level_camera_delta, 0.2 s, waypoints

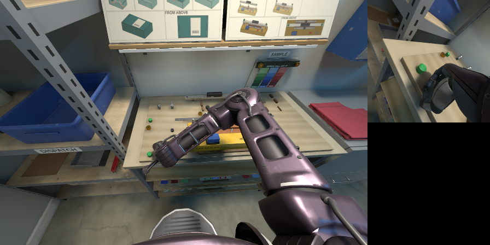R -108 526 255, 0 100 0, -48 0 88, 6, tips 15 23 91, 16 47 92, 5 37 59, -8 34 53, -18 33 47. Base. Camera 541, 0 75 66, 100 0 0

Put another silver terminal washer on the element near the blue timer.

R500501500500500500494t499503499i501496498m500500497r500500498l500500498 B500500500
